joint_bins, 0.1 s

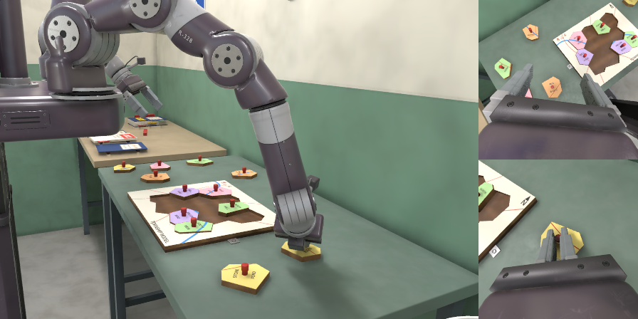R joints 41 71 40 51 78 52 24, 483 -325 34, 52 57 -64, 73 -69 -1, 13. L joints 58 25 22 130 83 43 -7, 319 318 253, 55 -40 -73, -69 -71 -13, 94. Torso joints 837. Base. Camera -36 -1005 431, 45 86 -25, 89 -46 2

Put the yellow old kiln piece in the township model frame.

128 121 131 133 128 128 127 1 128 128 128 128 128 128 128 255 128 128 128 128
